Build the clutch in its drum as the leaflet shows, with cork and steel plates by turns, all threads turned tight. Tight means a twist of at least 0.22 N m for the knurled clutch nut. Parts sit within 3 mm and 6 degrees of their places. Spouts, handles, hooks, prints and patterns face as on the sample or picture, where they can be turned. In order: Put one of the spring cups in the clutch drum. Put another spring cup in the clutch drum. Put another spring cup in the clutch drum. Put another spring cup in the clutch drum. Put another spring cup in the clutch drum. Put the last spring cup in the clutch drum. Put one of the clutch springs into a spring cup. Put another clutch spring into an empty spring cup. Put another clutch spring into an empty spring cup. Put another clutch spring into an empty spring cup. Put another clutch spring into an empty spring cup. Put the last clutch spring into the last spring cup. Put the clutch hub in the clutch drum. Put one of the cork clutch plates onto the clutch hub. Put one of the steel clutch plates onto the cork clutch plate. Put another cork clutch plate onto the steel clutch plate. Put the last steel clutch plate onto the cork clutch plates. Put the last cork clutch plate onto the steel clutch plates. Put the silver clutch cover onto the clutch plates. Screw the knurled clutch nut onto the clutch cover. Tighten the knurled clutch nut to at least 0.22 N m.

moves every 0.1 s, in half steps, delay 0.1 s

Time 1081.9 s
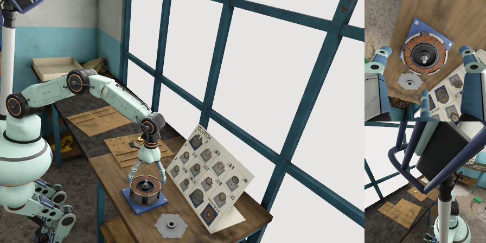C529 R492702486500600500582500558142t500418646i571541647m429541647e414621521

B499500500
B493498499
B484495498
B480494497
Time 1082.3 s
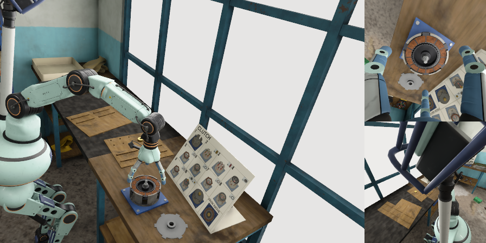C529 R491702484500600500582500558142t500418646i571541647m429541647e413621520

R496500495 B487496498
B496497499
B501494500
B502489500
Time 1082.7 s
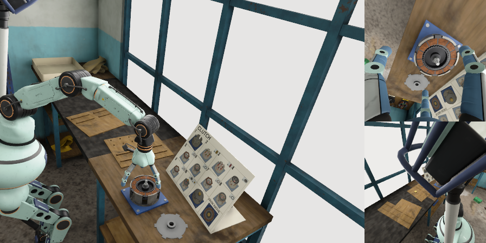C529 R487702479501600500582499557142t500418646i571541647m429541647e410621515

B501483500
B500477500
B500473500
B501470500
